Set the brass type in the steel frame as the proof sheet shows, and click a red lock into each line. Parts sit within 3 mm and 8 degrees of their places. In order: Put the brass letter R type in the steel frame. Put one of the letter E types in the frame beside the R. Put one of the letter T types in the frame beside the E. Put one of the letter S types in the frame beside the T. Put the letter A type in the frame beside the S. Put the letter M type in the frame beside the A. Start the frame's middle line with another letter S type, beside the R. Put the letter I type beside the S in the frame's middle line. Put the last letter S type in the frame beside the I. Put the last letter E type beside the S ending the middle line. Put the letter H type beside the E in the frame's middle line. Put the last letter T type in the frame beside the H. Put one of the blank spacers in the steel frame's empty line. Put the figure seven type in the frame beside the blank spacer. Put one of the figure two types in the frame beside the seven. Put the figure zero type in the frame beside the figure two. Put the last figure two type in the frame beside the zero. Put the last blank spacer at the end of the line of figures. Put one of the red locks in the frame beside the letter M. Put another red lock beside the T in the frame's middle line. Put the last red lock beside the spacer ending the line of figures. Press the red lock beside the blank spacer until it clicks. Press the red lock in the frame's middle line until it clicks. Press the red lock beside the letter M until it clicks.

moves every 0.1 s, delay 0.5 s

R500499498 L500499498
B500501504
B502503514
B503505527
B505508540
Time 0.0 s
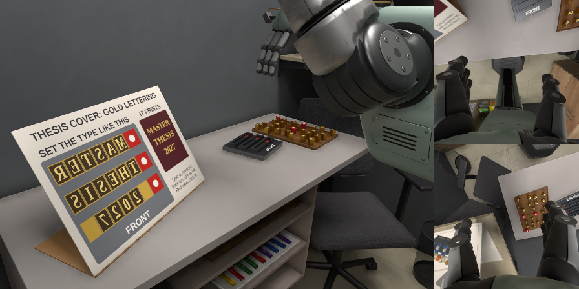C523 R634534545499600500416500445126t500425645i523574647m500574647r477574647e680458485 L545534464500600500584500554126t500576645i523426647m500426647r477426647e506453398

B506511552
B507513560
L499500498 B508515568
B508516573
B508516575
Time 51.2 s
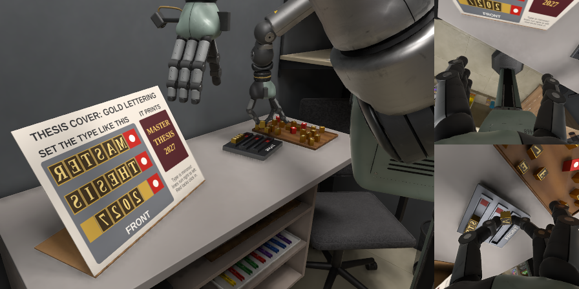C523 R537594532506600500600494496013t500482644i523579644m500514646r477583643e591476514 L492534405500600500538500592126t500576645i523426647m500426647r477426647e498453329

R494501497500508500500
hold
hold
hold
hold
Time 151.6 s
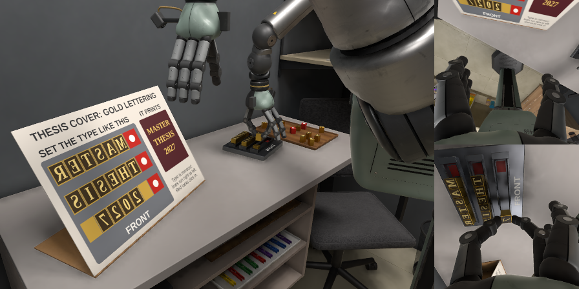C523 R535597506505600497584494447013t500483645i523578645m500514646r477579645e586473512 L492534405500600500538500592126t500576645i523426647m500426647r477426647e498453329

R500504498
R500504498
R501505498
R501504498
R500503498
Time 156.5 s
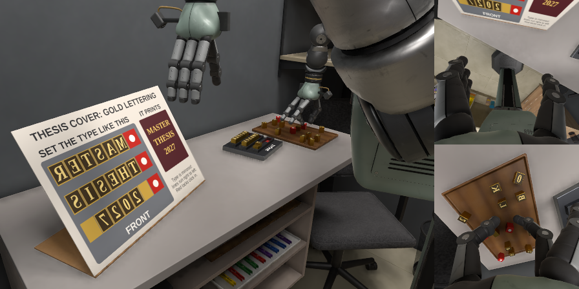C523 R587597546494600497408493461023t500479645i523602629m500519646r477602629e637481506 L492534405500600500538500592126t500576645i523426647m500426647r477426647e498453329

R516508511501518500500
R509505505501510500500
R504502501501505500500
hold
R500499499500500500500
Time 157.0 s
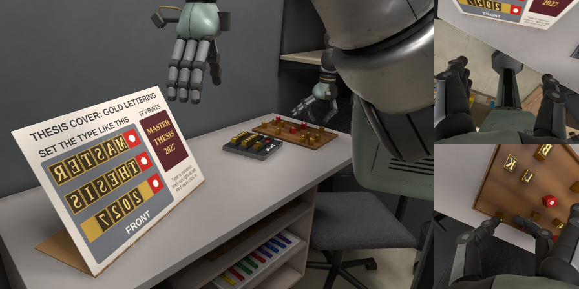C523 R602601557494600501402494521023t500479645i523602629m500519646r477603629e642485505 L492534405500600500538500592126t500576645i523426647m500426647r477426647e498453329

hold
hold
R501499499
hold
hold
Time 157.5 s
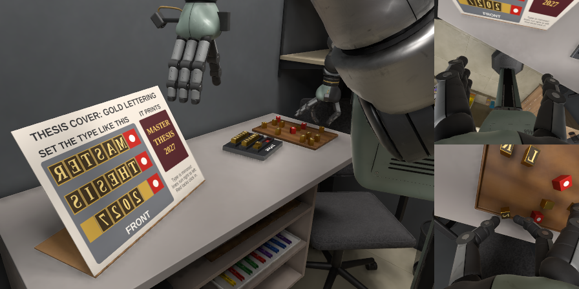C523 R604603559493600502405493531023t500479645i523602629m500519646r477603629e642486506 L492534405500600500538500592126t500576645i523426647m500426647r477426647e498453329

hold
R500502498500498500500
R501505498500495500500
R501508499500496500500
R501510499
R500508498500499500500
R500505499
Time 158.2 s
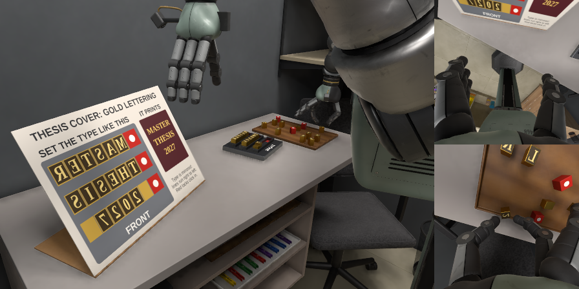C523 R604603559494600502405493529023t500479645i523602629m500519646r477603629e642486506 L492534405500600500538500592126t500576645i523426647m500426647r477426647e498453329

hold
hold
R501499498
hold
Rt500501500m500499500
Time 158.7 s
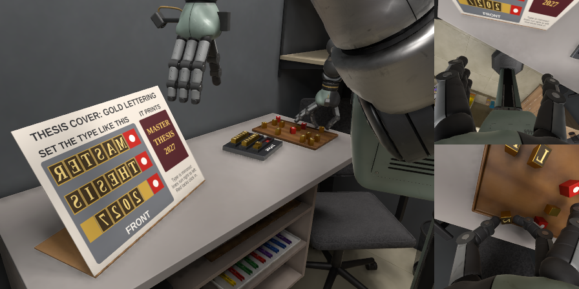C523 R604608559494600501404493525023t500479645i523602629m500519646r477603629e641489508 L492534405500600500538500592126t500576645i523426647m500426647r477426647e498453329

Rt500505500m500495500
hold
Rt500505500m500495500
Rt500501500m500499500
Rt500505498i500498502m500491497r500498502
Rt500511495i500496504m500483492r500494505
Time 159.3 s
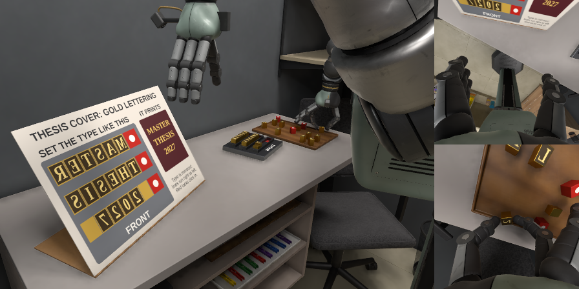C523 R604608559494600501404493525022t500479645i523602629m500519646r477603629e641489508 L492534405500600500538500592126t500576645i523426647m500426647r477426647e498453329

Rt500514493i500494505m500477489
R500497499t500514494i500494505m500479490r500494505
R500490499i500494505m500478490r500494505
R500482498i500494505r500494505
R498475497501497500500i500493505r500493505
R495473495500493500500
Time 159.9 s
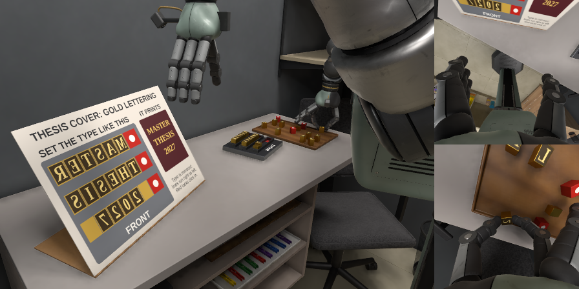C523 R604608559494600501404493525014t500483645i523600631m500515646r477599632e641489508 L492534405500600500538500592126t500576645i523426647m500426647r477426647e498453329

R488477489500484500500
R480483484500475500500i500496502r500497502
R474489480499469500500i500495503r500497502
R472494479499466500500
R471497478500464500500i500495503
